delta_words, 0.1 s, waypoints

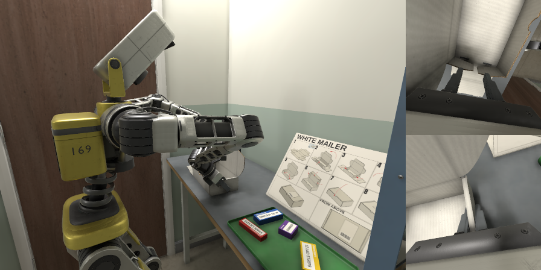R 100 430 810, 61 76 24, 36 0 -93, 9. L 9 372 1023, 1 100 0, -92 1 -39, 47. Base. Camera 455, 0 23 97, 100 1 0

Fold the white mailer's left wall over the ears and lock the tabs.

R right 2 down 12 away 1 tipaway 0 close 3 L left 14 up 10 away 27 ccw 15 close 8 B500500500
